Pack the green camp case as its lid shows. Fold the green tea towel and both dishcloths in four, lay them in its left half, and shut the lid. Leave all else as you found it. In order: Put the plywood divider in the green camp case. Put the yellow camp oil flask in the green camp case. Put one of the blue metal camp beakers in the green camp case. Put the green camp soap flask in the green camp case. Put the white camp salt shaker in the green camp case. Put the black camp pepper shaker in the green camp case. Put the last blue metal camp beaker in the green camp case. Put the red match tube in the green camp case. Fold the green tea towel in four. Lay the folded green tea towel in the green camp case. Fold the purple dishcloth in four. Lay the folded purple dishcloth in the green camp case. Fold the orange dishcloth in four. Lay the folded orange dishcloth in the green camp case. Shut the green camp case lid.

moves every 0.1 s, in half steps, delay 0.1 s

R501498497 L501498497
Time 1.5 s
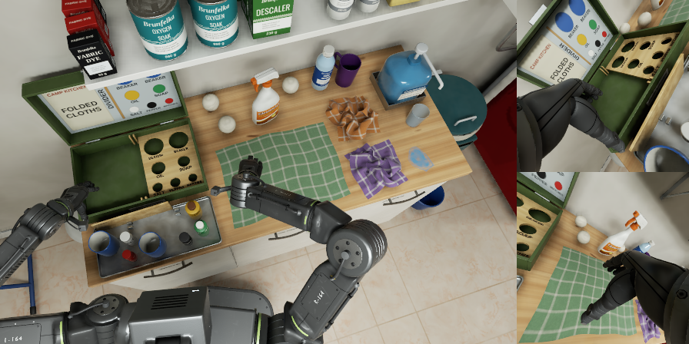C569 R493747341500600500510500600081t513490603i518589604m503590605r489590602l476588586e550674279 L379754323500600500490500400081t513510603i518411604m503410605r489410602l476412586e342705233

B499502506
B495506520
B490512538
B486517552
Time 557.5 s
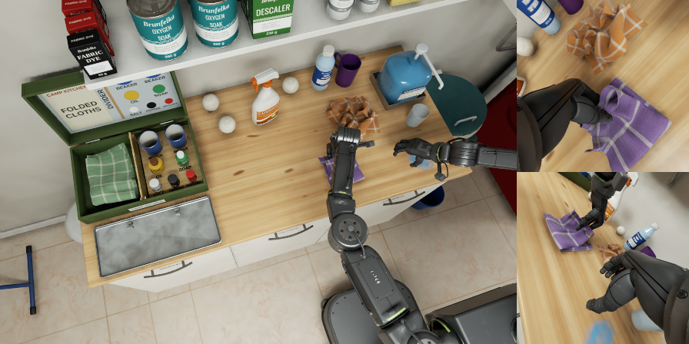C569 R626775370493600505422492562052t513507605i517572605m503572605r489573602l477574592e719721332 L576787374516589458511456411000t512467606i519458606m507457607r490462602l477460592e561733297

L499494498t500515499i500482500m497482499r499479500l499475500
Lt501519499i500482500m498484499r500485500l501481499e509492503
L501494497i500487499m499487499r501492499
Lt500507499m500495499r501494499l501497499
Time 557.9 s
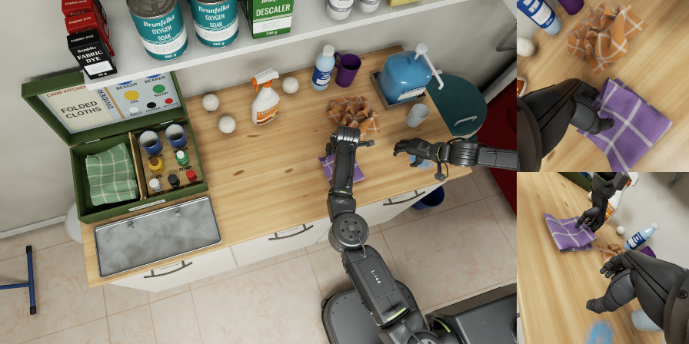C569 R626775370493600505422492562052t513507605i517572605m503572605r489573602l477574592e719721332 L576786374516589458511456411027t513480605i518441606m503441606r489442603l476438592e561732297

L499496496t500501500i500498500
L499494498
L497492503i500501500
L497492509i500501500
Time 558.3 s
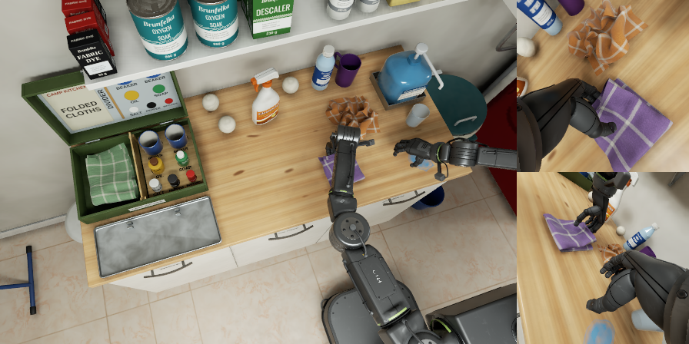C569 R626775370493600505422492562052t513507605i517572605m503572605r489573602l477574592e719721332 L575786375516589458511456411034t513484604i518437605m504438605r489437602l476436592e562731297

L496492512
L496492514
L496492514
L496492512
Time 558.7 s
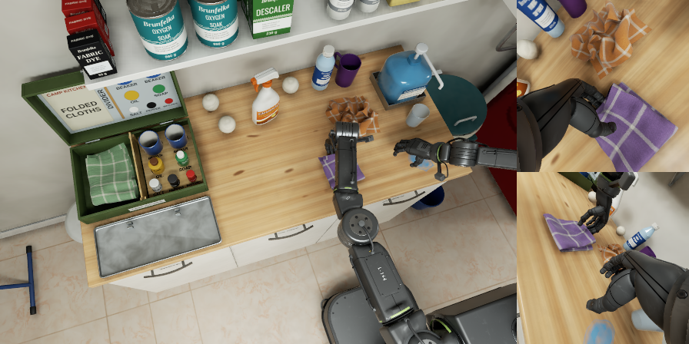C569 R626775370493600505422492562052t513507605i517572605m503572605r489573602l477574592e719721332 L575785378516589458511456411033t513483604i518438605m504438605r489437602l476436592e568731299

hold
hold
hold
hold
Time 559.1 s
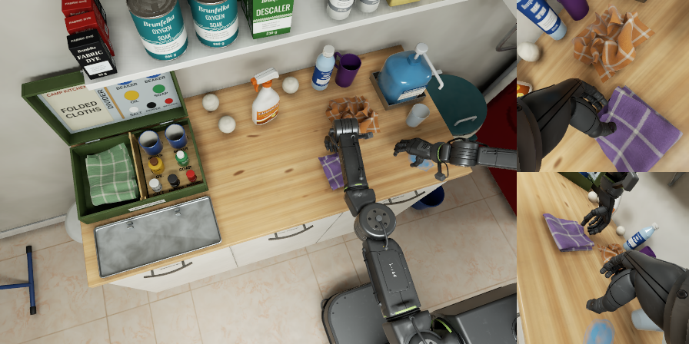C569 R626775370493600505422491562052t513507605i517572605m503572605r489573602l477574592e719721332 L574784380516589458511456411033t513483604i518438605m504438605r489437602l476436592e579730303

hold
hold
R499498498t500504500i500495500m500494500r500494500l500495500 L497490490507500502500t500506500i500494500m500494500r500494500l501495500
R497496499t500510500i500489500m500489500r500489500l500489500 L496482480512500504500t500511500i500489500m500489500r500489500l500489500
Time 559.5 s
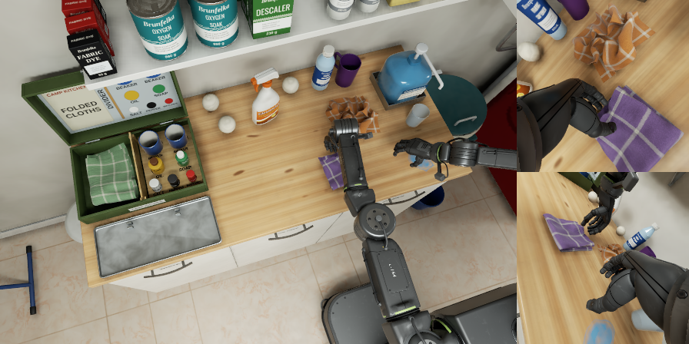C569 R626775370493600505422491562052t513507605i517572605m503572605r489572602l477574592e719721332 L574784380516589458511456411034t513484604i518438605m504438605r489437602l476436592e579730303

R496494499501500497500t500503500i500499500m500499500r500495500l500495500 L492476469516500505500t500516500i500484500m500484500r500484500l500486498
R491492499t501512498i500494499m500497499r500495500l500495499 L488468456525500506500t500514500i500487500m500487500r500487500l500490498e370478437
R491492499t500502500i500496500m500496500r500497500l500499500 L487458447532502508500
R486492502499502498500t500503500m500495500l500497500 L488454437539502508500l500497499
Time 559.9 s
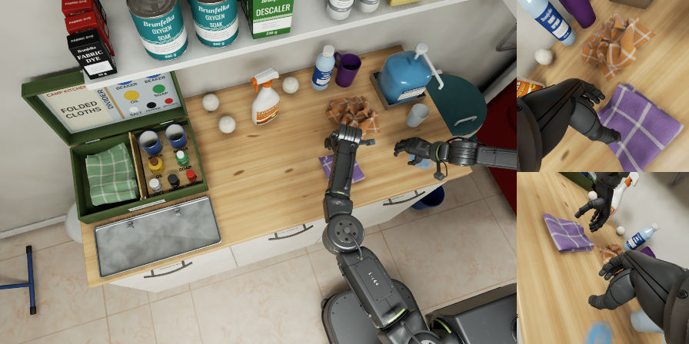C569 R625774371494600505422492562036t513517604i517564605m503566605r489564602l477565592e718720332 L572780376511595469513468406067t513500605i518421606m504421605r489420602l476421590e557728295

R480492502t500502500i500499500m500499500 L488456430539502510500l500498499
R473494502499504496500t501514497i500493499m500498499 L488464424541502510500
R467496502499504496500t499500500i501500500m500499500 L488474420540504508500
R463496504499506496500t499497500i500501500 L491480415540504508500
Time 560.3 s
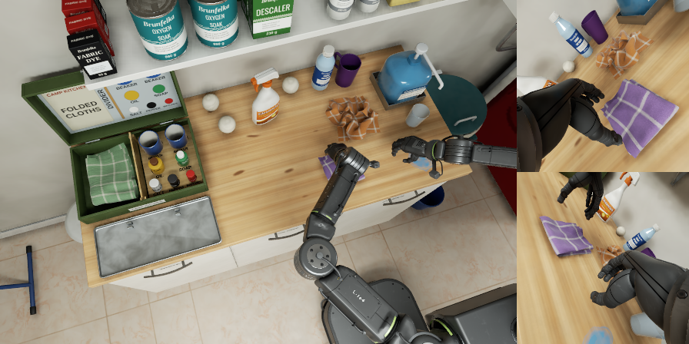C569 R622773372495600504423494563023t513524603i517558605m503562605r490562602l477563592e715720333 L570773365504600493513493401070t513502604i518420606m504420605r489419602l477420590e537723279

R460498505499506498500t499493501e453496509 L492486410540504508500
R457498504499506498500e448494509 L493488410540502508500
R455500504499506498500e446496507 L496492411540502508500
R453502503497506499500e441498507 L502496415542502507500
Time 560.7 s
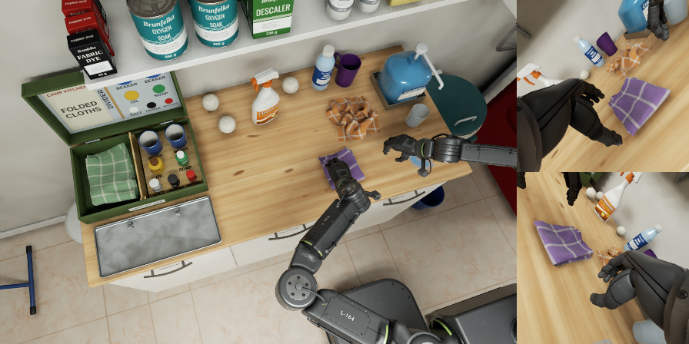C569 R614773373497600503425496566031t512518604i517561605m503561605r490562602l477563592e707719335 L568771351499598518511518402070t513502604i518420606m504420605r489419602l477420590e525725262

R451504504497506499500e442502504 L507500420542504505500
R449504504500506500500 L514506426542504505500
R447504505500506500500 L518510433541502503500
R445506505500506500500 L524514437541502503500
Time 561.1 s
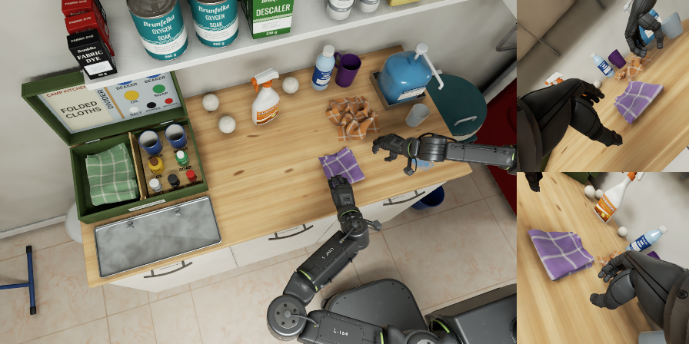C569 R605774374498600502427497568031t512518604i517561605m503561605r490562602l477563592e697719336 L569771338496590543508543410070t513502604i518420606m504420605r489419602l477420590e520731246

R445506505500506500500 L527516441543502503500
R443508506500506500500 L529516442543502503500
R445508505500508500500 L530518444543502503500e503536472
R446512503 L529522446543500503500
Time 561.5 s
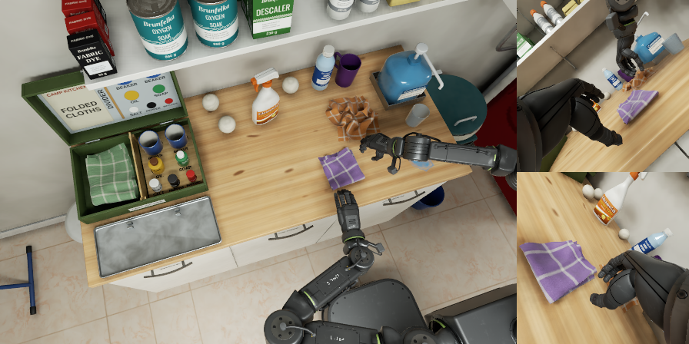C569 R595775375499600501430498571031t512518604i517561605m503561605r490562602l477563592e685721336 L573773328495576565506565424070t513502604i518420606m504420605r489419602l477420590e519738236

R448514502500506500500 L531524452543502503500
R452518501 L532528458543502503500
R458520499502504499500 L534532463544502505500
R463524497 L536536467544500505500e526574508
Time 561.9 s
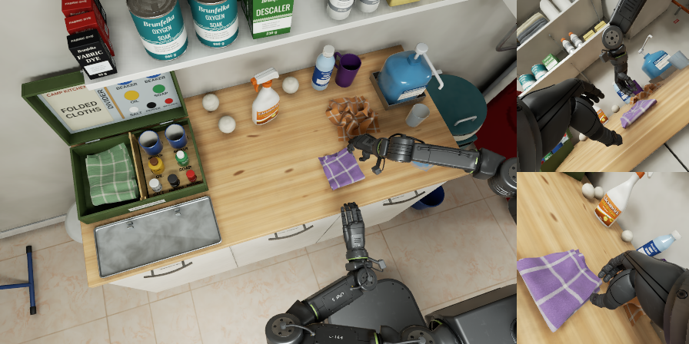C569 R586778376500600501432499573031t512518604i517561605m503561605r490562602l477563592e674723334 L578777321494557582505582443070t513502604i518420606m504420605r489419602l477420590e520746233

R467528496 L537538473543500503500e532582506
R471532495 L539542477543500503500e537586505
R473532494 L538542481543500503500e542584505
R475532494 L535540484539500504500e546580498
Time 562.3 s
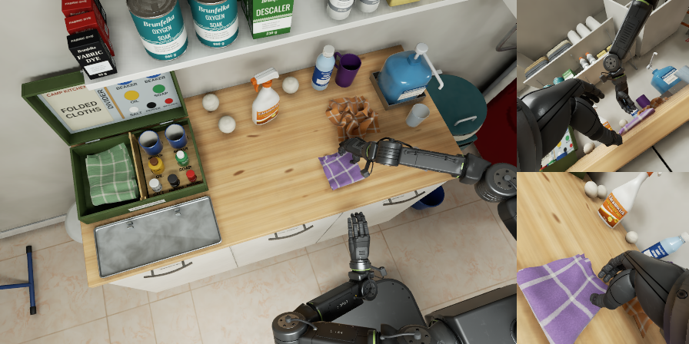C569 R579783375500600501433499574031t512518604i517561605m503561605r490562602l477563592e666727331 L584783316493533594503594467070t513502604i518420606m504420605r489419602l477420590e525759234

R477528495500500500500e467534483 L531536486535500503500e546574487
R484520495e474534485 L525528487526500502500e542560480
R490516495e481530487 L520520489520500502500e534546481
R496508495 L513510494e519526487
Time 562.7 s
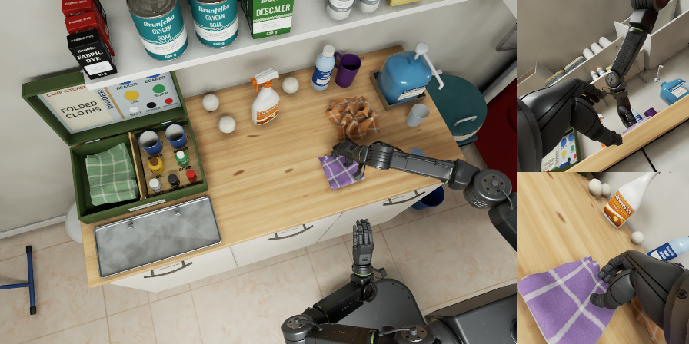C569 R575788375500600501433499574031t512518604i517561605m503561605r490562602l477563592e660732328 L588789314492514599501599486070t513502604i518420606m504420605r489419602l477420590e533773233

hold
R501500497 L502500499502502499500
hold
L502498499
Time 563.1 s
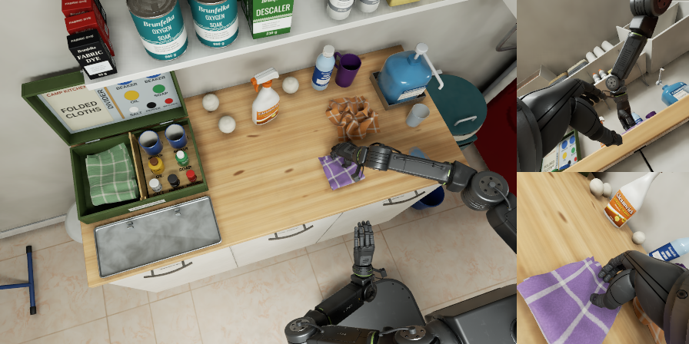C569 R574789374500600501433499574031t512518604i517561605m503561605r490562602l477563592e659734327 L589790314493510599501599490070t513502604i518420606m504420605r489419602l477420590e536776231

R504498499
hold
hold
R504498499 L504498501
R506498500
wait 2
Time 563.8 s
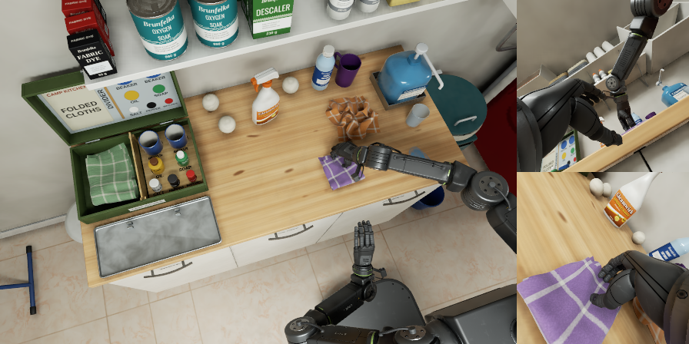C569 R575789374500600501433499574031t512518604i517561605m503561605r490562602l477563592e660734328 L590789314493510599501599490070t513502604i518420606m504420605r489419602l477420590e536776232

hold
L502500499
hold
R504498494
R506500487
R508502485
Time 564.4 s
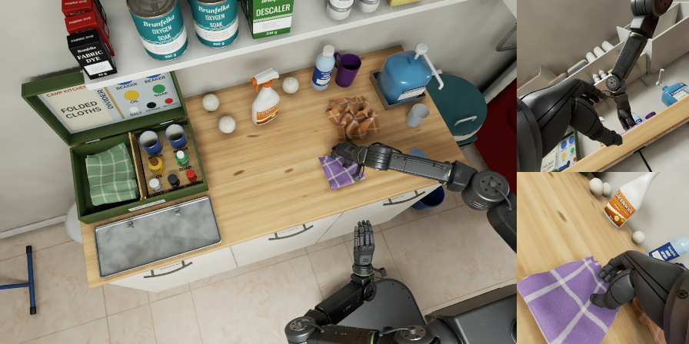C569 R575789374500600501433499574031t512518604i517561605m503561605r490562602l477563592e660734328 L590790314493510599501599490070t513502604i518420606m504420605r489419602l477420590e536776232

R506504487
hold
L502498499
hold
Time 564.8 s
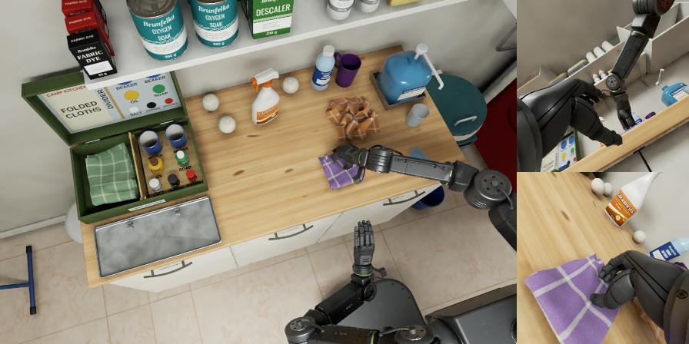C569 R576790373500600501433499574031t512518604i517561605m503561605r490562602l477563592e662734328 L590790314493510599501599490070t513502604i518420606m504420605r489419602l477420590e536776232

R501500497
R501502497
hold
R505500496
R507500489
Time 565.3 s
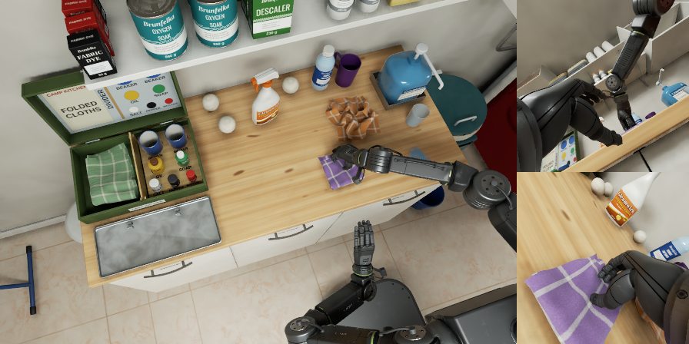C569 R575790372500600501433499574031t512518604i517561605m503561605r490561602l477563592e661734328 L590789314493510599501599490070t513502604i518420606m504420605r489419602l477420590e536776232

R509500482
R510502473
R512500467
R515500461
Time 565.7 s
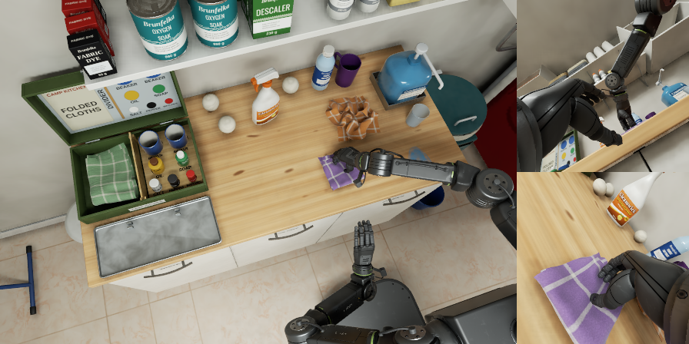C569 R576791369500600502433499574031t512518604i517561605m503561605r490561602l477563592e663734329 L590790314493510599501599490070t513502604i518420606m504420605r489419602l477420590e536776232

R515502457
R515504457
R515504455
R517504455
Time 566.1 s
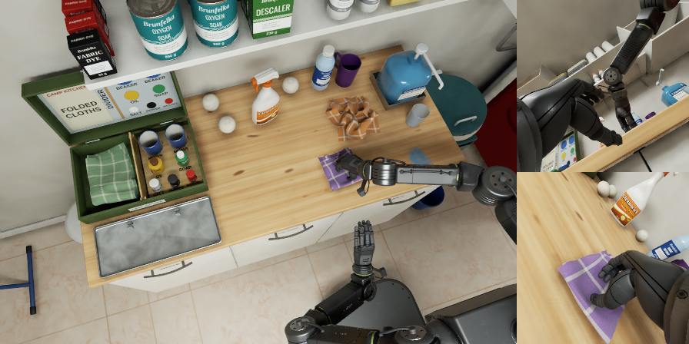C569 R579791362500600502433499574031t512518604i517561605m503561605r490561602l477563592e668734331 L590789314493510599501599490070t513502604i518420606m504420605r489419602l477420590e536776232

R516502453
R518502452
R516502453
R516504453
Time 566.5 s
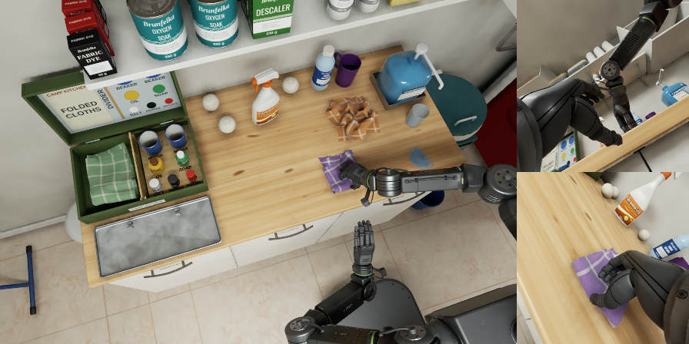C569 R581792354500600502433499574031t512518604i517561605m503561605r490561602l477563592e671734332 L590790314493510599501599490070t513502604i518420606m504420605r489419602l477420590e536776232

R515504455
R516502459
R513502464
R510502472
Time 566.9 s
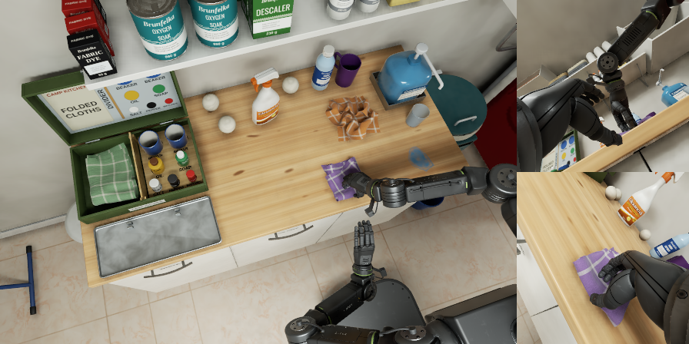C569 R583792347500600502433498574031t512518604i517561605m503561605r490561602l477563592e674734333 L590789314493510599501599490070t513502604i518420606m504420605r489419602l477420590e536776232

R506504481
hold
R504502494
hold
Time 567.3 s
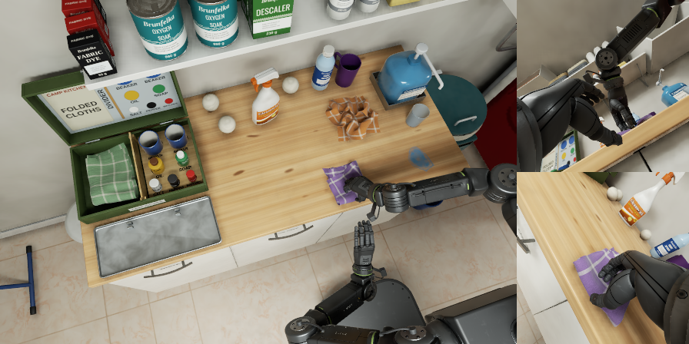C569 R584792344500600502433498574031t512518604i517562605m503561605r490561602l477563592e675734333 L590789314493510599501599490070t513502604i518420606m504420605r489419602l477420590e536776232

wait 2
R502496499498500501500i501499500m500499500
R502490499
R500482500
R498476501498500501500
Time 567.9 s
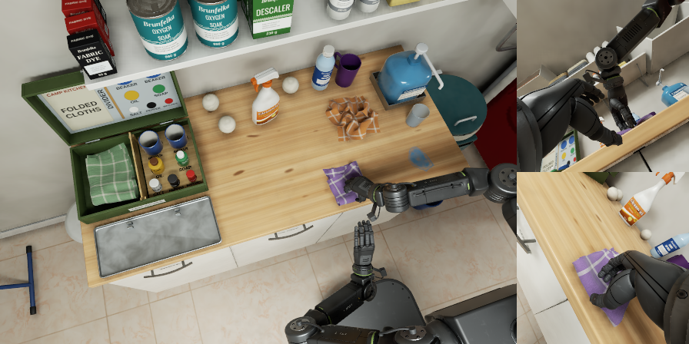C569 R584792344499600501433499574031t512518604i518561605m503561605r490561602l477563592e675734333 L590790314493510599501599490070t513502604i518420606m504420605r489419602l477420590e536776232

R492474502499504503500i499500500
R485478505501508502500
R478482505500512500500
R477488506500512500500
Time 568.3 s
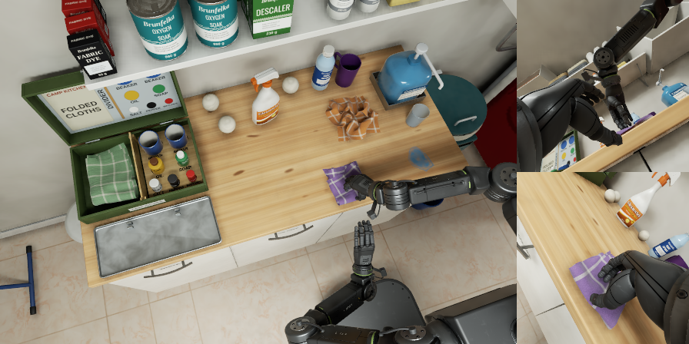C569 R583788344499600500434499575031t512518604i518561605m503561605r490561602l477563592e674733333 L590789314493510599501599490070t513502604i518420606m504420605r489419602l477420590e536776232

R477490506500512500500
R481492506500510500500
R487494504500508500500
R490496501501506502500
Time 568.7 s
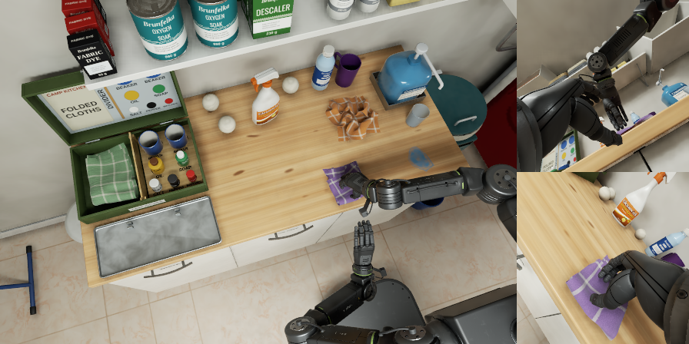C569 R578786346499600500440499580031t512518604i517561605m503561605r490561602l477563592e669732332 L590790314493510599501599490070t513502604i518420606m504420605r489419602l477420590e536776232

hold
hold
R502498499
hold
hold
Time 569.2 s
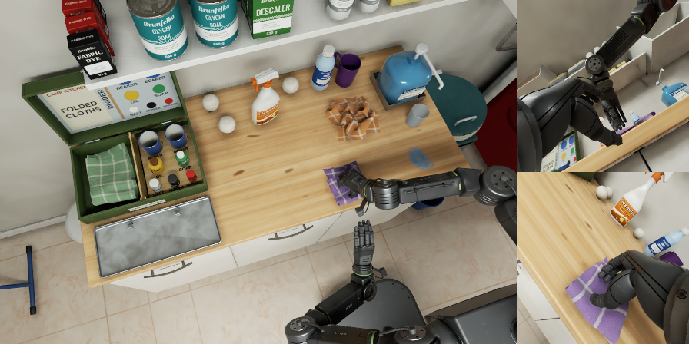C569 R577786346499600500442499582031t512518604i517561605m503561605r490561602l477563592e667732331 L590789314493510599501599490070t513502604i518420606m504420605r489419602l477420590e536776232

R501502497
R499508498
R497516499502502499500
R497520499e490504495
R497522499
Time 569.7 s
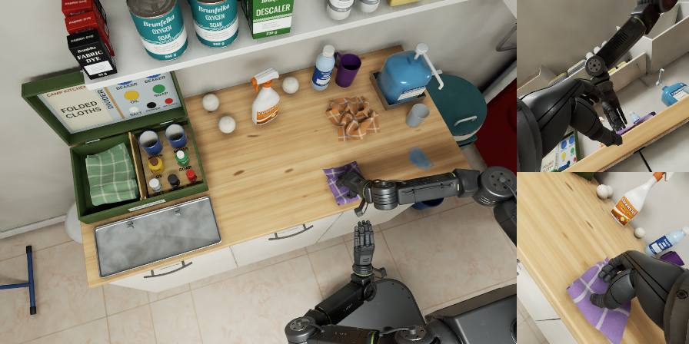C569 R576788346499600501443499582031t512518604i517561605m503561605r490561602l477563592e666733331 L590789314493510599501599490070t513502604i518420606m504420605r489419602l477420590e536776232

R498518501499500498500
R497512505
R499506509
R499500511
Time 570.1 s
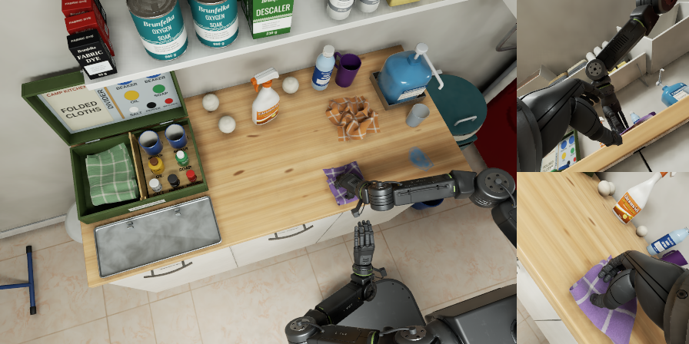C569 R575791347500600501443499582031t512518604i517561605m503561605r490561602l477563592e664734330 L590790314493510599501599490070t513502604i518420606m504420605r489419602l477420590e536776232

R499498511
R499498511
R499498511
R499498511m500501500
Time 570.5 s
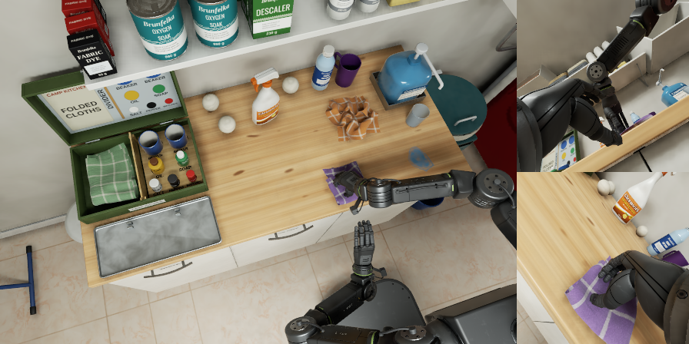C569 R575791349500600501443500582031t512518604i517561605m503561605r490561602l477563592e664734329 L590790314493510599501599490070t513502604i518420606m504420605r489419602l477420590e536776232

R499498509
R500498506
R501498504
hold
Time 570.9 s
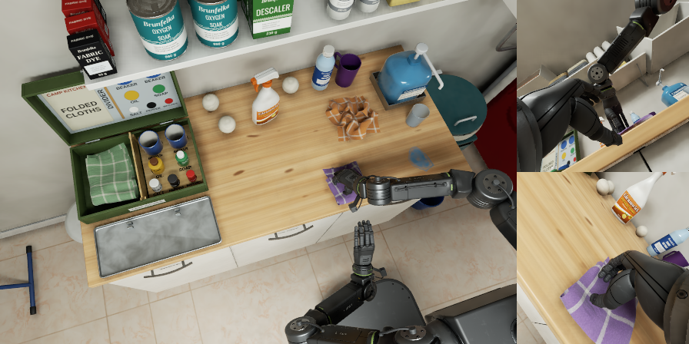C569 R574791351500600501443500582031t512518604i517561605m503561605r490561602l477563592e663734329 L590790314493510599501599490070t513502604i518420606m504420605r489419602l477420590e536776232

hold
R502498499
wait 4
R502500499
R502502499
R501502502
R502500506
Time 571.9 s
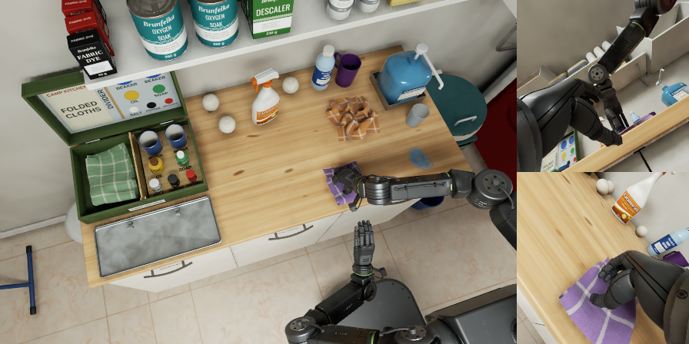C569 R574791351500600501443499582031t512518604i517561605m503561605r490561602l477563592e663735329 L590790314493510599501599490070t513502604i518420606m504420605r489419602l477420590e536776232

R499500509
R499498511e497510497
R497498511e494516496
R499498511e499516496
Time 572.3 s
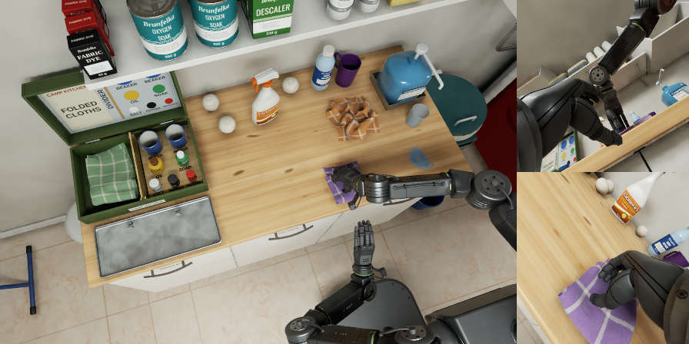C569 R574792352500600501443499582031t512518604i517561605m503561605r490561602l477563592e662735329 L590790314493510599501599490070t513502604i518420606m504420605r489419602l477420590e536776232

R501500508e497514497
hold
hold
hold
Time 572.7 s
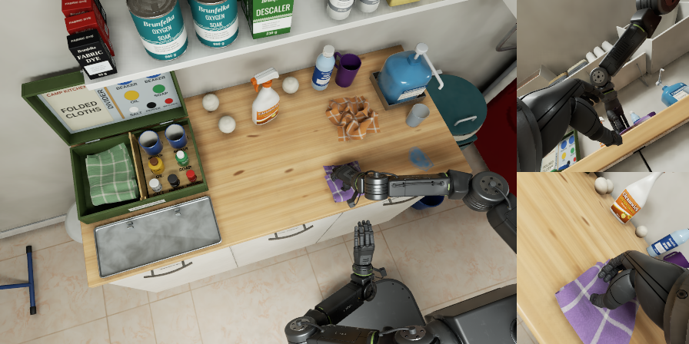C569 R573792354500600501443500582031t512518604i517561605m503561605r490561602l477563592e662738328 L590790314493510599501599490070t513502604i518420606m504420605r489419602l477420590e536776232

R503488495
R504478492500504500500
R504466486500506500500
R505462482500508500500
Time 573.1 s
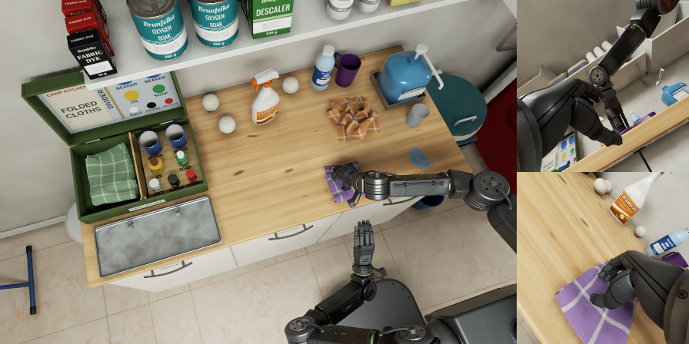C569 R573790354500600501444499583031t512518604i517561605m503561605r490561602l477563592e662737328 L590790314493510599501599490070t513502604i518420606m504420605r489419602l477420590e536776232

R505470471498508501500
R508482460497510499500
R510490453497512499500
R511494450497514499500
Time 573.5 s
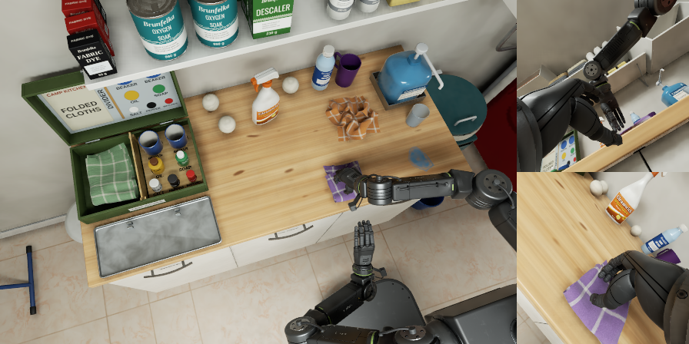C569 R574785348500600500448500586031t512518604i517561605m503561605r490561602l477563592e662735329 L590790314493510599501599490070t513502604i518420606m504420605r489419602l477420590e536776232

R509494451497514499500e491490497
R509496451497514499500e491480497
R510502453497512499500e486476496
R511512456497512499500e488486496
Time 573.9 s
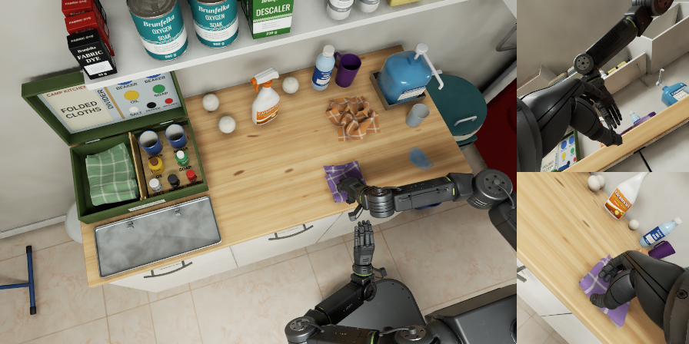C569 R575785340501600499456502590031t512518604i517561605m503561605r490561602l477563592e661733329 L590789314493510599501599490070t513502604i518420606m504420605r489419602l477420590e536776232

R509518470497510499500
R507520483
R504520494
R502518499
